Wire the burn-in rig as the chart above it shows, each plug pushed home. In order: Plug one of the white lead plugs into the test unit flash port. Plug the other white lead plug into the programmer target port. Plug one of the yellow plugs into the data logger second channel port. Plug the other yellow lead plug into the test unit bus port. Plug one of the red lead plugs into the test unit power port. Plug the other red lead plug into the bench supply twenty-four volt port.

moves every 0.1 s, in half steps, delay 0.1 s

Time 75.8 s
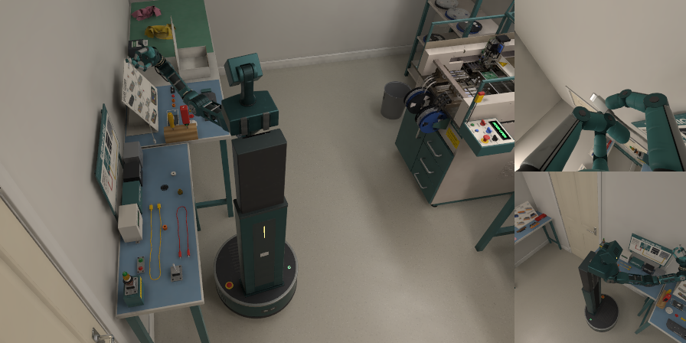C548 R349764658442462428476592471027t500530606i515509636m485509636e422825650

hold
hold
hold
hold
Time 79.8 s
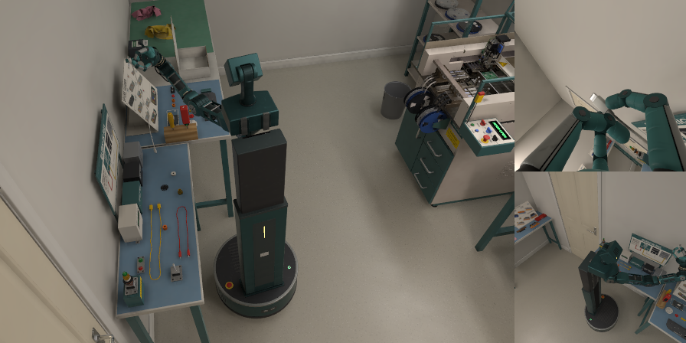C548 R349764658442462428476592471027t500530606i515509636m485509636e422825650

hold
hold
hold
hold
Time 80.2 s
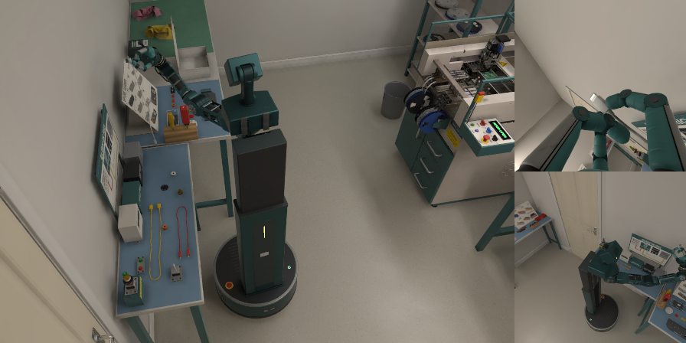C548 R349764658442462428476592471027t500530606i515509636m485509636e422825650

hold
hold
hold
hold
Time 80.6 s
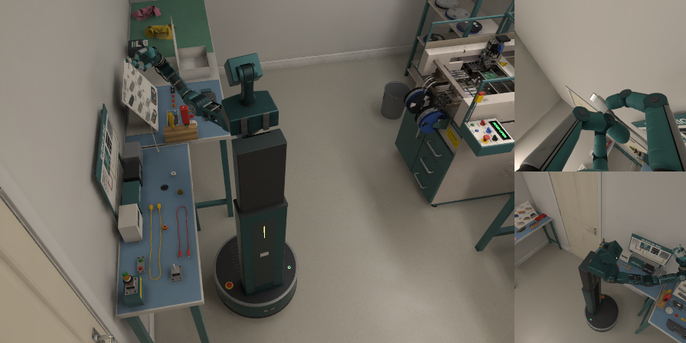C548 R349764658442462428476592471027t500530606i515509636m485509636e422825650

hold
hold
hold
hold
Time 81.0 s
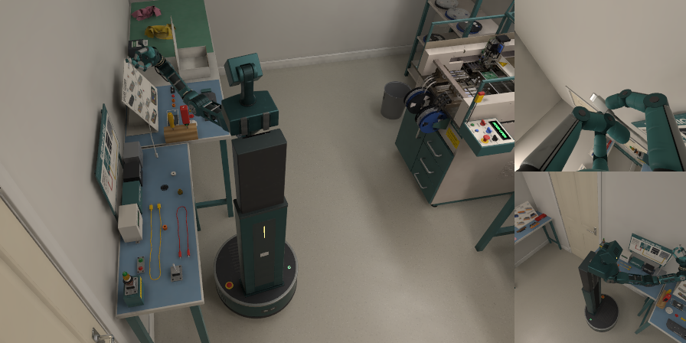C548 R349764658442462428476592471027t500530606i515509636m485509636e422825650

hold
hold
hold
hold
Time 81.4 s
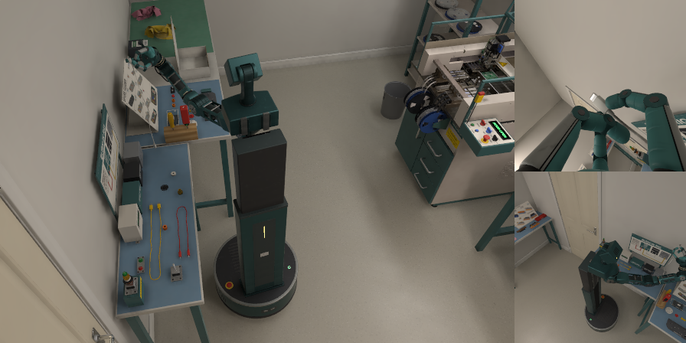C548 R349764658442462428476592471027t500530606i515509637m485509636e422825650

hold
hold
hold
hold
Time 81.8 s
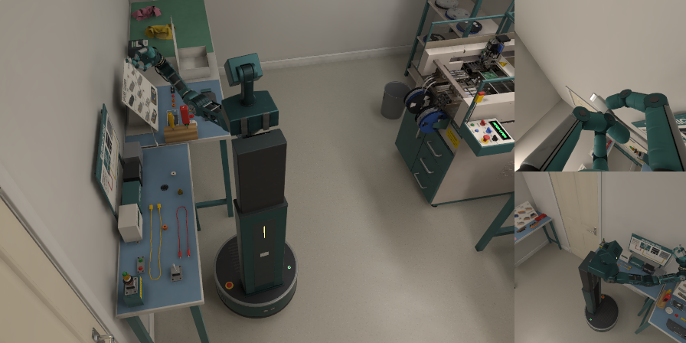C548 R349764658442462428476592471027t500530606i515509637m485509636e422825650

hold
hold
hold
hold
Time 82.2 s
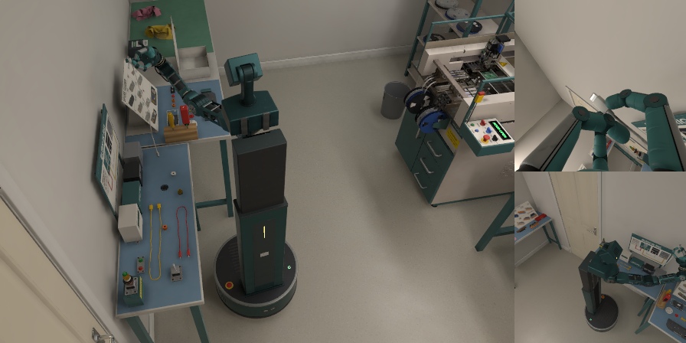C548 R349764658442462428476592471027t500530606i515509637m485509636e422825650

hold
hold
hold
hold
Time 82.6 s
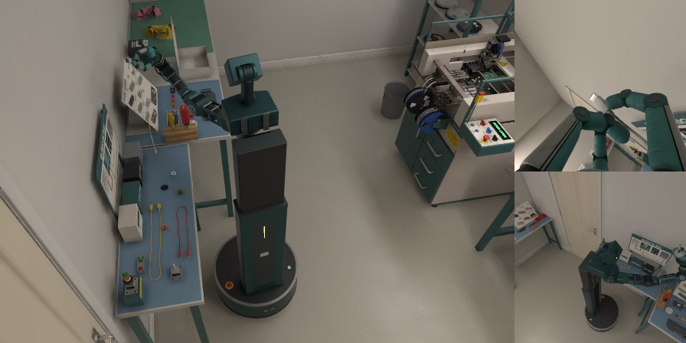C548 R349764658442462428476592471027t500530606i515509636m485509636e422825650

hold
hold
hold
hold
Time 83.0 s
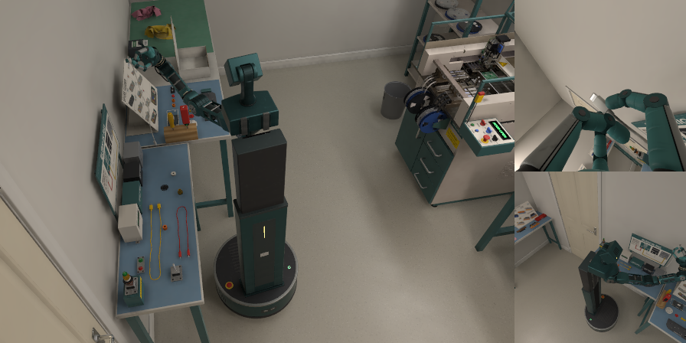C548 R349764658442462428476592471027t500530606i515509637m485509636e422825650

hold
hold
hold
hold
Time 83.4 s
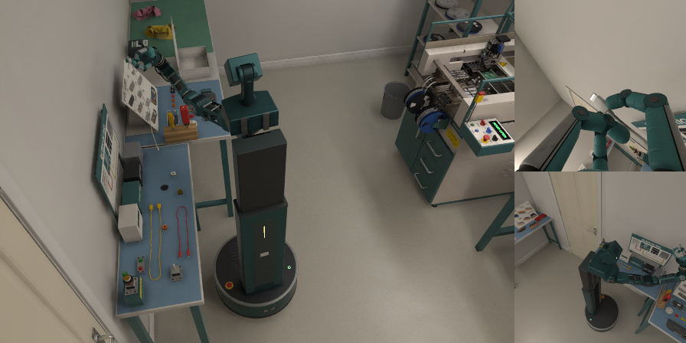C548 R349764658442462428476592471027t500530606i515509636m485509636e422825650

hold
hold
hold
hold
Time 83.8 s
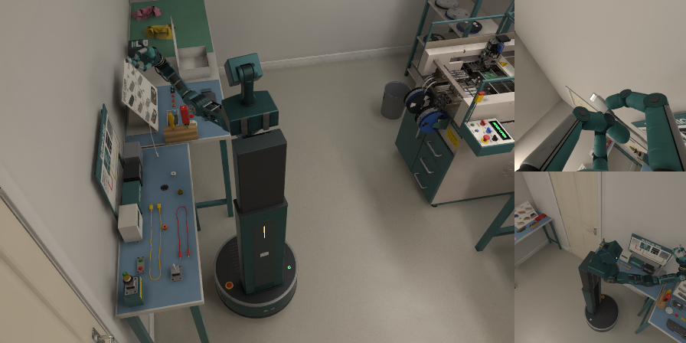C548 R349764658442462428476592471027t500530606i515509636m485509636e422825650

hold
hold
hold
hold
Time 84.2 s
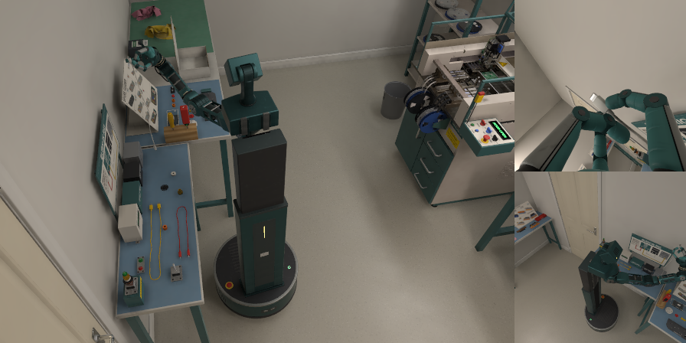C548 R349764658442462428476592471027t500530606i515509637m485509636e422825650

hold
hold
hold
hold
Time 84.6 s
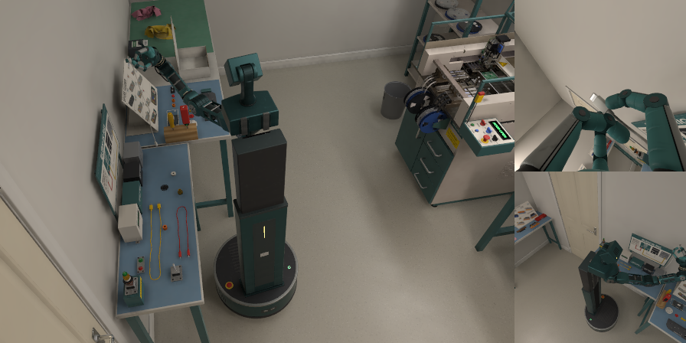C548 R349764658442462428476592471027t500530606i515509637m485509636e422825650

hold
hold
hold
hold
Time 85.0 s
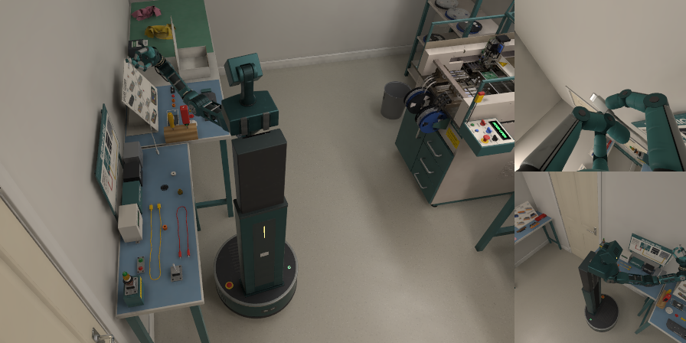C548 R349764658442462428476592471027t500530606i515509636m485509636e422825650

hold
hold
hold
hold
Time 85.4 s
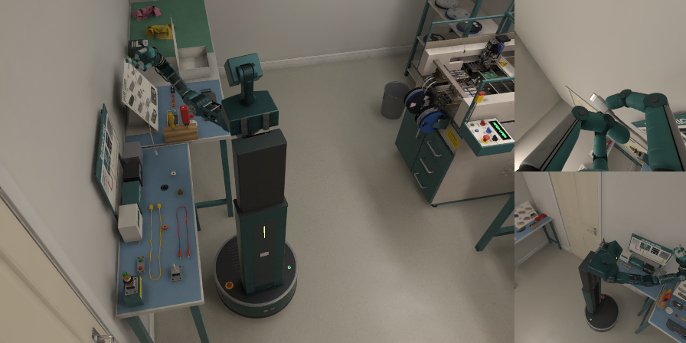C548 R349764658442462428476592471027t500530606i515509637m485509636e422825650

hold
hold
hold
hold
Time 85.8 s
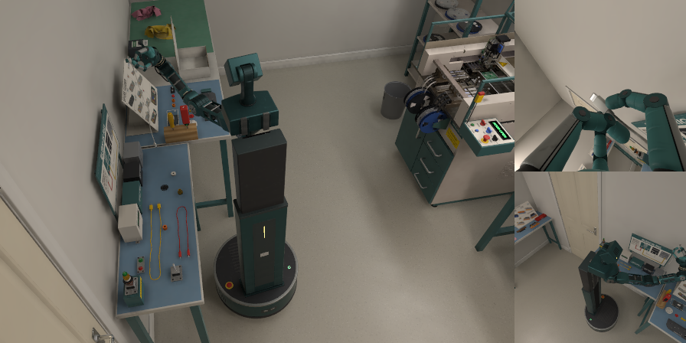C548 R349764658442462428476592471027t500530606i515509637m485509636e422825650

hold
hold
hold
hold
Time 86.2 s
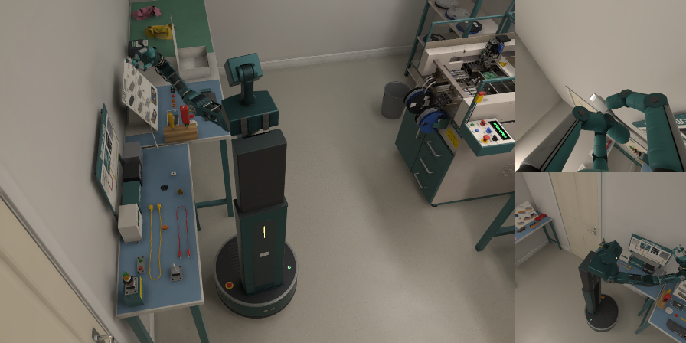C548 R349764658442462428476592471027t500530606i515509636m485509636e422825650

hold
hold
hold
hold
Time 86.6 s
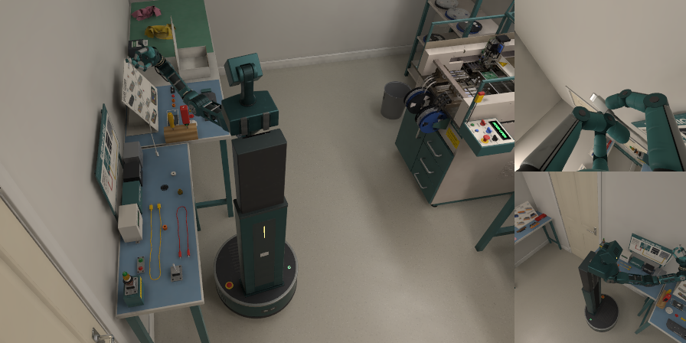C548 R349764658442462428476592471027t500530606i515509636m485509636e422825650

hold
hold
hold
hold
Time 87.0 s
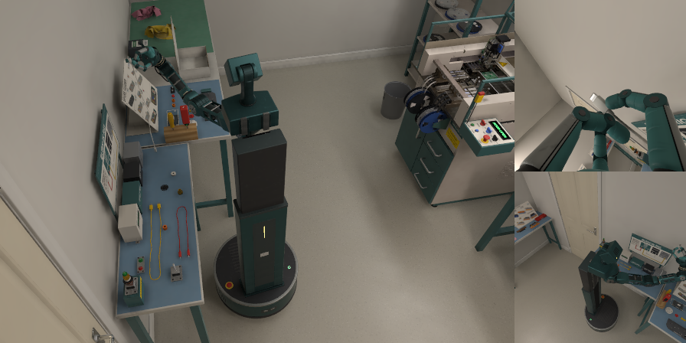C548 R349764658442462428476592471027t500530606i515509637m485509636e422825650

hold
hold
hold
hold
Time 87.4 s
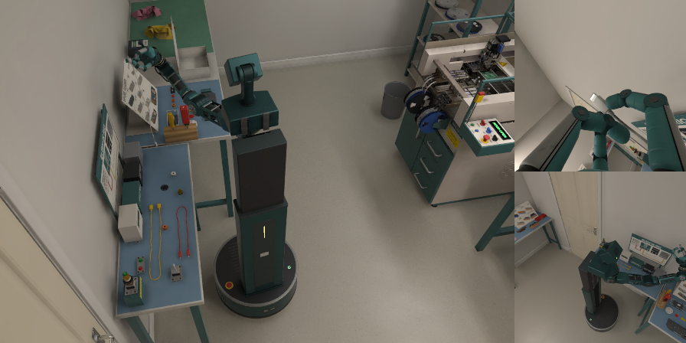C548 R349764658442462428476592471027t500530606i515509637m485509636e422825650

hold
hold
hold
hold
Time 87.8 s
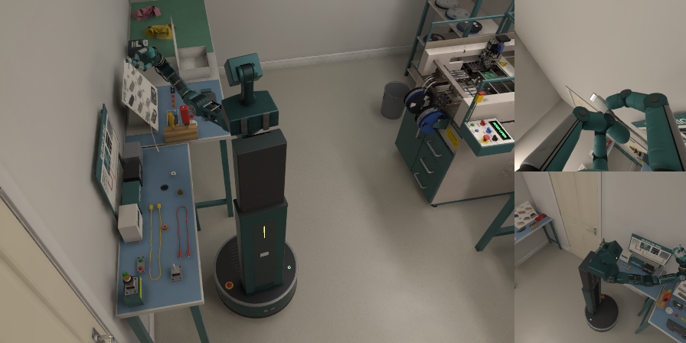C548 R349764658442462428476592471027t500530606i515509637m485509636e422825650

hold
hold
hold
hold
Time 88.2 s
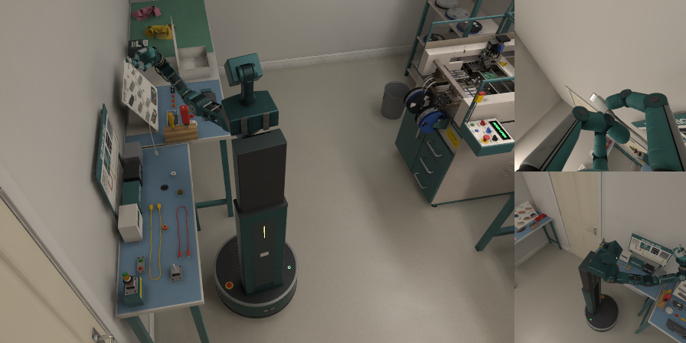C548 R349764658442462428476592471027t500530606i515509636m485509636e422825650

hold
hold
hold
hold
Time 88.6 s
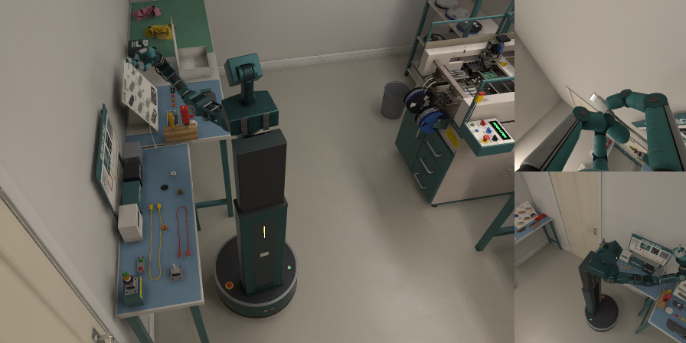C548 R349764658442462428476592471027t500530606i515509636m485509636e422825650

hold
hold
hold
hold
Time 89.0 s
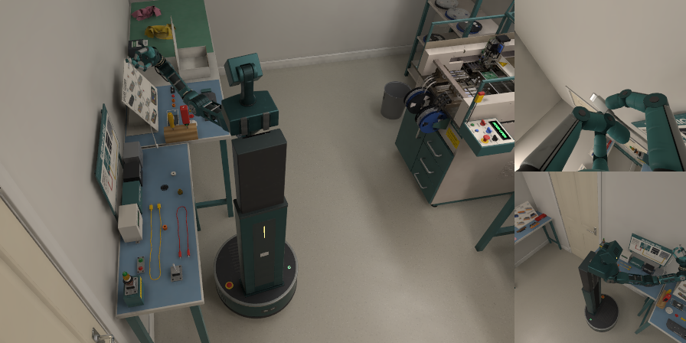C548 R349764658442462428476592471027t500530606i515509637m485509636e422825650

hold
hold
hold
hold
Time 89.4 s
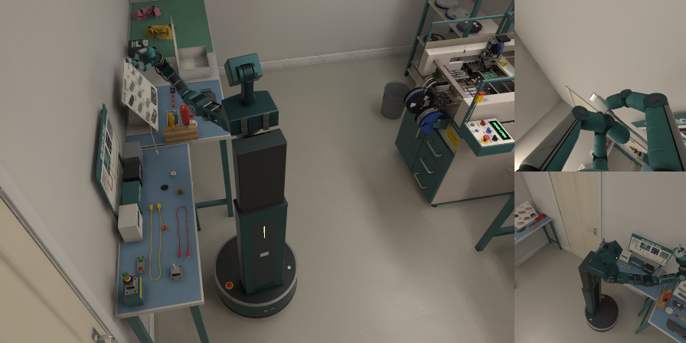C548 R349764658442462428476592471027t500530606i515509637m485509636e422825650

hold
hold
hold
hold
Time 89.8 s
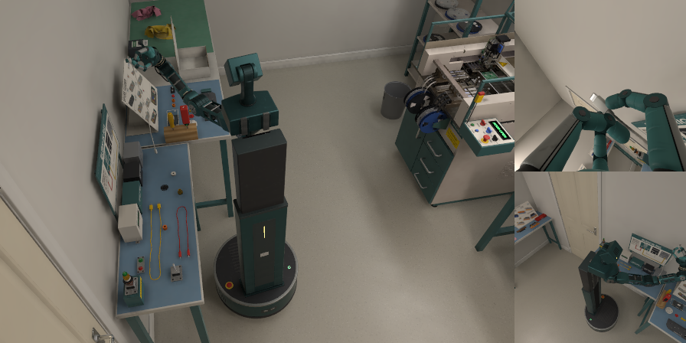C548 R349764658442462428476592471027t500530606i515509636m485509636e422825650

hold
hold
hold
hold
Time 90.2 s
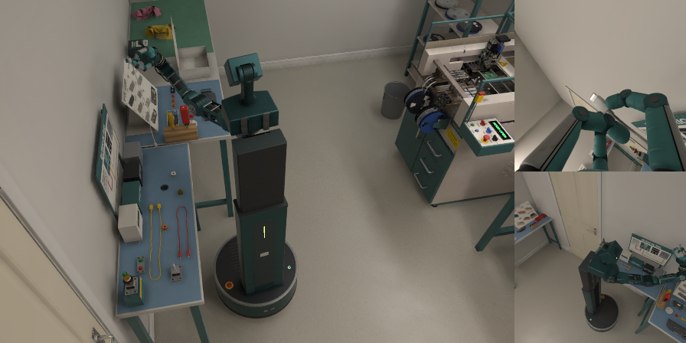C548 R349764658442462428476592471027t500530606i515509637m485509636e422825650

hold
hold
hold
hold
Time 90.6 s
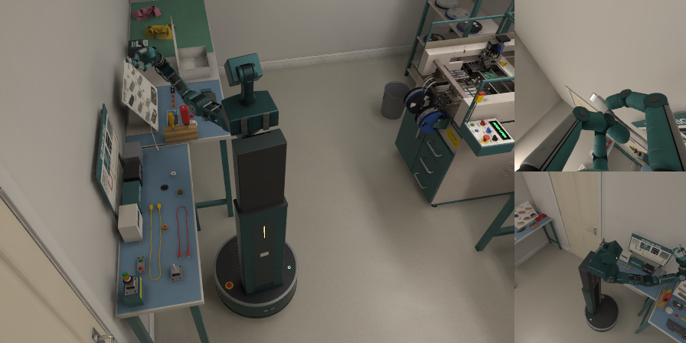C548 R349764658442462428476592471027t500530606i515509637m485509636e422825650

hold
hold
hold
hold
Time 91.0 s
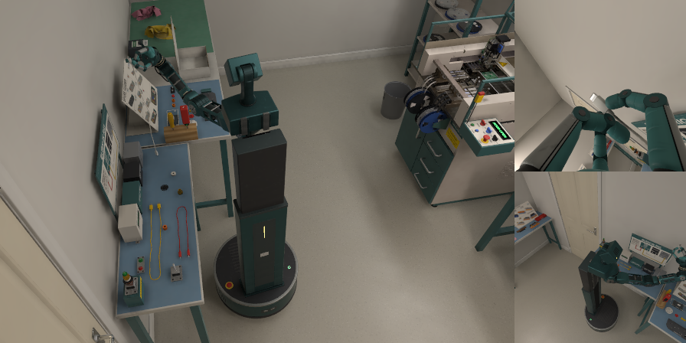C548 R349764658442462428476592471027t500530606i515509636m485509636e422825650

hold
hold
hold
hold
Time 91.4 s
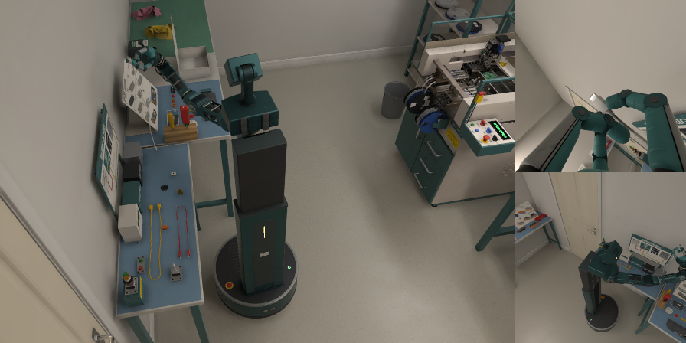C548 R349764658442462428476592471027t500530606i515509637m485509636e422825650

hold
hold
hold
hold
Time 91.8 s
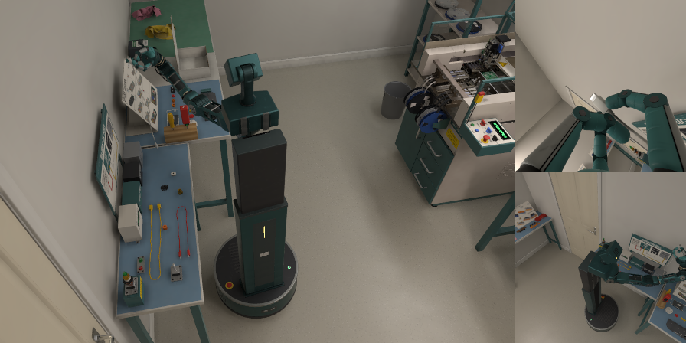C548 R349764658442462428476592471027t500530606i515509637m485509636e422825650

hold
hold
hold
hold
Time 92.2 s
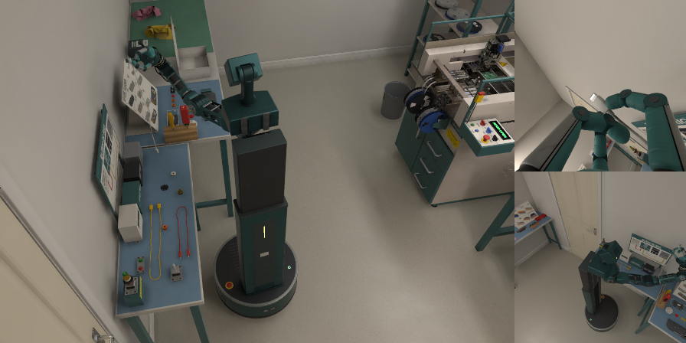C548 R349764658442462428476592471027t500530606i515509637m485509636e422825650

hold
hold
hold
hold
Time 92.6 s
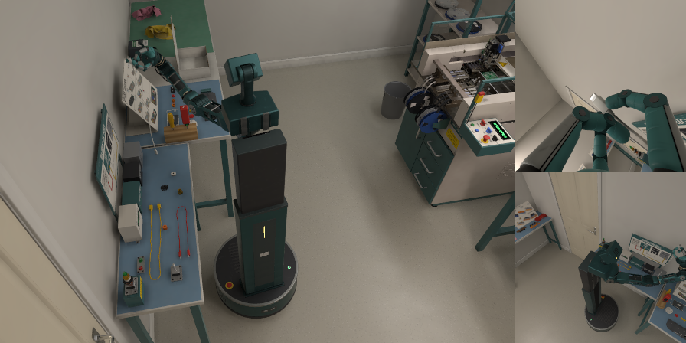C548 R349764658442462428476592471027t500530606i515509637m485509636e422825650

hold
hold
hold
hold
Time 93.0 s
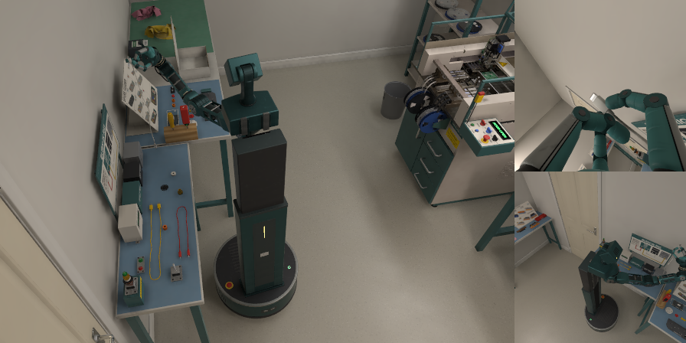C548 R349764658442462428476592471027t500530606i515509637m485509636e422825650

hold
hold
hold
hold
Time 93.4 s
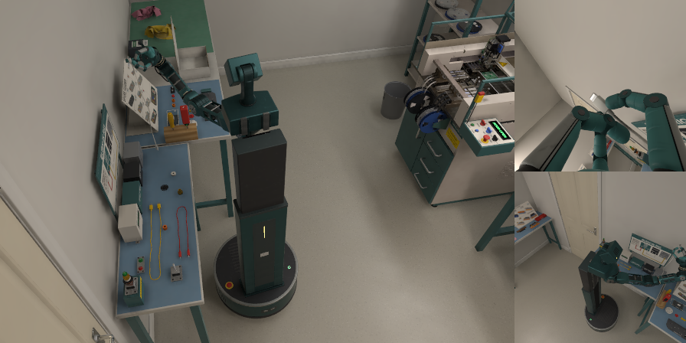C548 R349764658442462428476592471027t500530606i515509637m485509636e422825650

hold
hold
hold
hold
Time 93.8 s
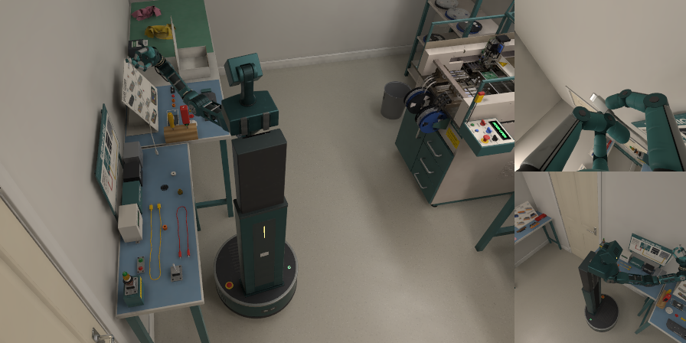C548 R349764658442462428476592471027t500530606i515509637m485509636e422825650

hold
hold
hold
hold
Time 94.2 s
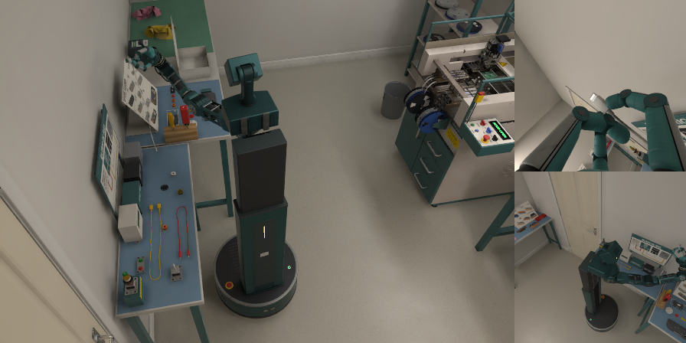C548 R349764658442462428476592471027t500530606i515509637m485509636e422825650

hold
hold
hold
hold
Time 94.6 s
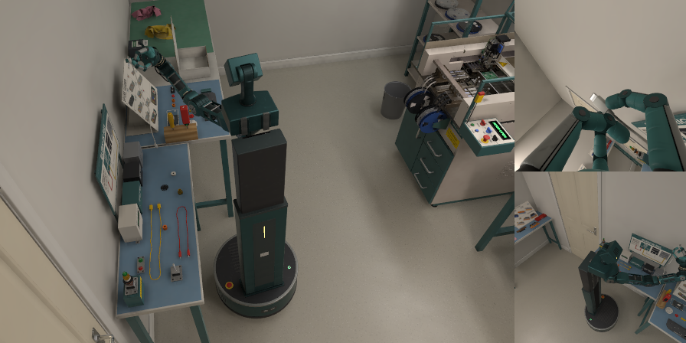C548 R349764658442462428476592471027t500530606i515509637m485509636e422825650

hold
hold
hold
hold
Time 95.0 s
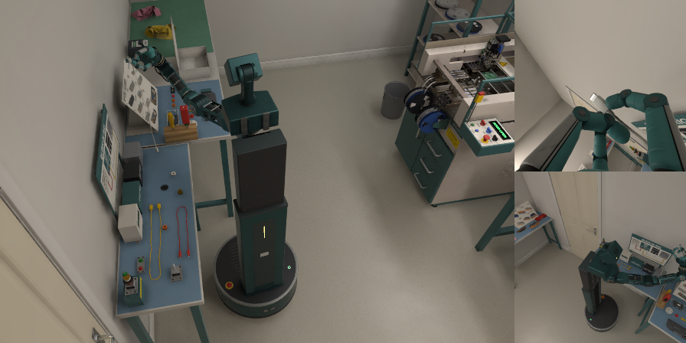C548 R349764658442462428476592471027t500530606i515509637m485509636e422825650

hold
hold
hold
hold
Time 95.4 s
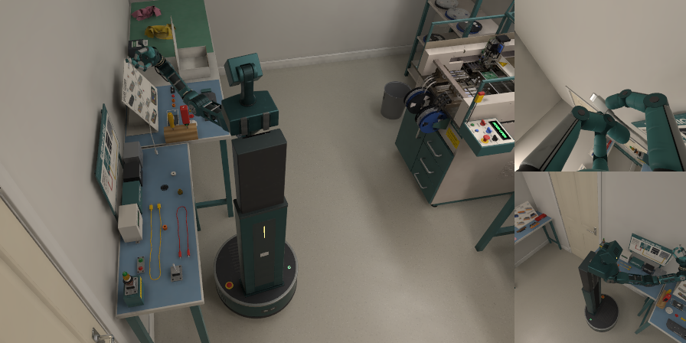C548 R349764658442462428476592471027t500530606i515509637m485509636e422825650

hold
hold
hold
hold
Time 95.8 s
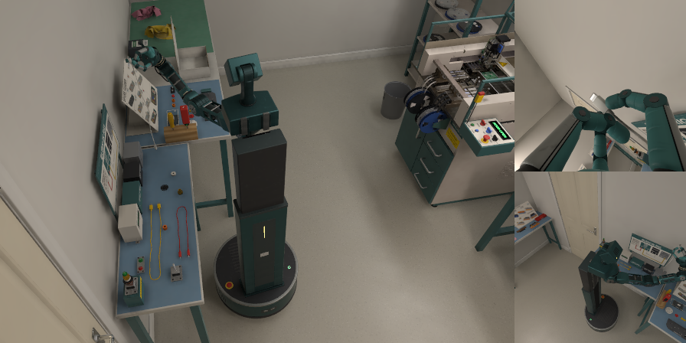C548 R349764658442462428476592471027t500530606i515509637m485509636e422825650

hold
hold
hold
hold
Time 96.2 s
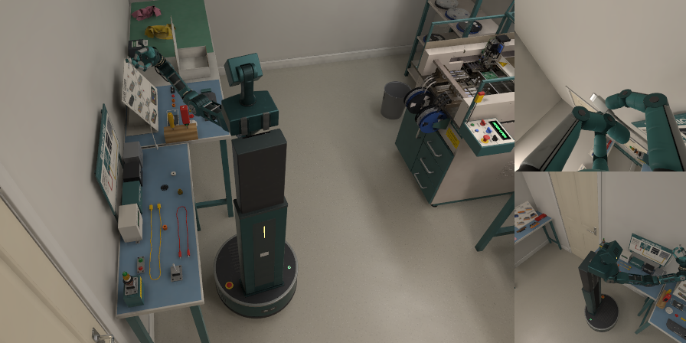C548 R349764658442462428476592471027t500530606i515509637m485509636e422825650

hold
hold
hold
hold
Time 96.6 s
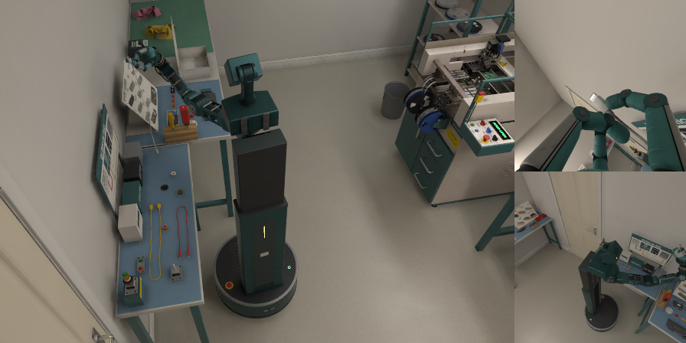C548 R349764658442462428476592471027t500530606i515509637m485509636e422825650

hold
hold
hold
hold
